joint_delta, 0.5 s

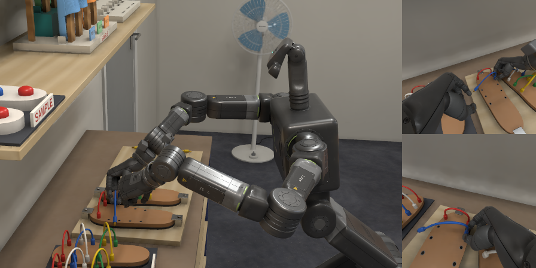R joints 100 0 -95 70 54 -60 104, 629 155 59, 10 46 -88, 98 -22 0, 0, tips 16 38 124, 17 58 125, 6 45 63, -10 43 55, -22 42 50. L joints 90 69 -64 90 102 -65 20, 555 323 150, -7 -47 -88, -99 15 0, 9, tips 15 -29 124, 15 -64 125, 6 -43 74, -10 -40 66, -22 -39 59. Torso joints 193. Base. Camera 469 1746 911, -6 -93 -37, -100 5 3

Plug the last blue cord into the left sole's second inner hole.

R503496489493510509504500t503529486i504471486m500500500r500500500l500500501 L501500501499500499500500t500500500i500500500m500500499r500500500l500500500 B500500500
